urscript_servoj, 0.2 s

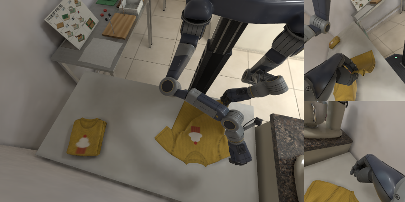R joints 5 62 -72 74 41 -56 40, 555 130 221, 0 22 -98, 87 49 11, 0, tips 14 64 114, 21 48 122, 3 50 123, -12 50 122, -28 51 109. L joints -41 -4 34 134 43 -114 -54, 253 76 211, 0 -1 -100, -9 100 -1, 1, tips 15 -41 123, 21 -56 125, 4 -57 124, -12 -52 121, -28 -55 109. Torso joints 665. Base. Camera 711 -236 943, -42 -13 -90, -25 97 -3
servoj([0.0938, 1.0795, -1.2572, 1.2981, 0.7099, -0.9817, 0.7011]) # right
rq_move(255) # right
set_thumb([0.014, 0.064, 0.114]) # right
set_index([0.021, 0.048, 0.122]) # right
set_middle([0.003, 0.050, 0.123]) # right
set_ring([-0.012, 0.050, 0.122]) # right
set_little([-0.028, 0.051, 0.109]) # right
servoj([-0.7124, -0.0716, 0.5948, 2.3409, 0.7568, -1.9878, -0.9369]) # left
rq_move(253) # left
set_thumb([0.015, -0.041, 0.123]) # left
set_index([0.021, -0.056, 0.125]) # left
set_middle([0.004, -0.057, 0.124]) # left
set_ring([-0.012, -0.052, 0.121]) # left
set_little([-0.028, -0.055, 0.109]) # left
set_torso([0.665])
set_base([0.000, 0.000, 0.0000])

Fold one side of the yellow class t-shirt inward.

servoj([0.0950, 1.0648, -1.2666, 1.2897, 0.6989, -0.9635, 0.7014]) # right
set_thumb([0.017, 0.068, 0.112]) # right
set_index([0.020, 0.039, 0.117]) # right
set_middle([0.004, 0.047, 0.121]) # right
set_ring([-0.012, 0.051, 0.122]) # right
set_little([-0.028, 0.052, 0.109]) # right
servoj([-0.7099, -0.1099, 0.5809, 2.3261, 0.7577, -1.9381, -0.9542]) # left
rq_move(255) # left
set_thumb([0.016, -0.047, 0.121]) # left
set_index([0.021, -0.051, 0.123]) # left
set_middle([0.004, -0.056, 0.124]) # left
set_torso([0.686])
set_base([0.000, 0.000, -0.0001])
